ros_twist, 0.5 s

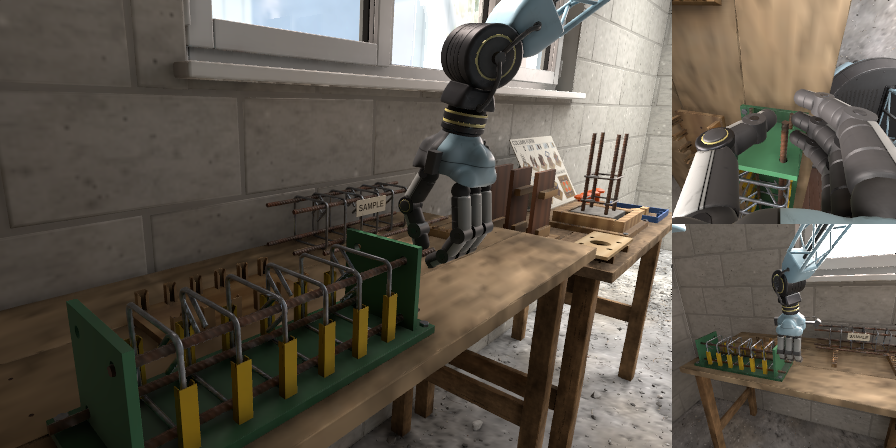R 417 -296 109, 17 -2 -98, -98 13 -17, 18, tips 0 -22 176, 30 21 178, 0 20 178, -30 20 178. Camera 132 344 318, 58 -78 -25, -80 -60 2

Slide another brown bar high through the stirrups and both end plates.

twist: {linear: {x: 0.026, y: -0.071, z: 0.004}, angular: {x: 0.00, y: 0.00, z: 0.00}}
gripper: {position: 0.018}
thumb: {thumb_x: 0.000, thumb_y: 0.000, thumb_z: 0.000}
index: {index_x: 0.000, index_y: 0.000, index_z: 0.000}
middle: {middle_x: 0.000, middle_y: 0.000, middle_z: 0.000}
ring: {ring_x: 0.000, ring_y: 0.000, ring_z: 0.000}
